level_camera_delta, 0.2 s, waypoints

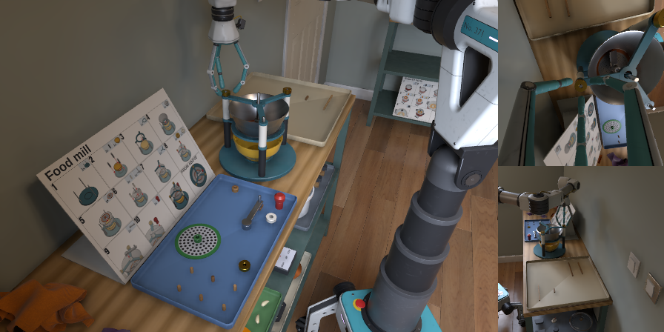R -67 493 1022, 0 100 0, 41 0 -91, 41, tips 0 -27 199, 24 14 200, -23 14 200. Base. Camera 717, 0 61 79, 100 -1 0

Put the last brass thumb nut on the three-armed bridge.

R504473468500482500501t500499500i500500500m500500500 B500500500
